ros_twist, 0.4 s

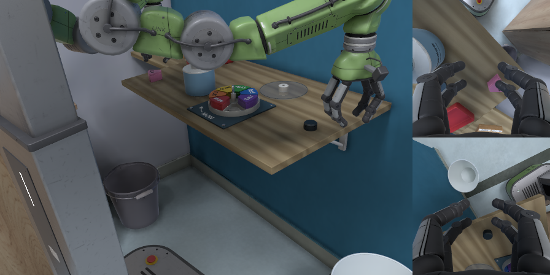R 386 -455 98, 0 0 -100, -83 56 0, 36, tips 19 -26 146, 18 26 146, -18 26 147, -18 -26 146. L 417 259 120, -4 7 -100, -52 85 8, 53, tips 18 35 146, 18 -34 146, -18 -34 146, -18 34 146. Base. Camera -315 -739 463, 59 64 -49, 70 -71 -9

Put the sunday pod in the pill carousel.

right_twist: {linear: {x: 0.000, y: 0.001, z: 0.000}, angular: {x: 0.00, y: 0.00, z: 0.00}}
right_gripper: {position: 0.036}
right_thumb: {thumb_x: 0.000, thumb_y: 0.000, thumb_z: 0.000}
right_index: {index_x: 0.000, index_y: 0.000, index_z: 0.000}
right_middle: {middle_x: 0.000, middle_y: 0.000, middle_z: 0.000}
right_ring: {ring_x: 0.000, ring_y: 0.000, ring_z: 0.000}
left_twist: {linear: {x: 0.089, y: 0.214, z: -0.044}, angular: {x: -0.14, y: -0.12, z: 0.81}}
left_gripper: {position: 0.053}
left_thumb: {thumb_x: 0.000, thumb_y: 0.000, thumb_z: 0.000}
left_index: {index_x: 0.000, index_y: 0.000, index_z: 0.000}
left_middle: {middle_x: 0.000, middle_y: 0.000, middle_z: 0.000}
left_ring: {ring_x: 0.000, ring_y: 0.000, ring_z: 0.000}
cmd_vel: {linear: {x: 0.000, y: 0.000}, angular: {z: 0.000}}
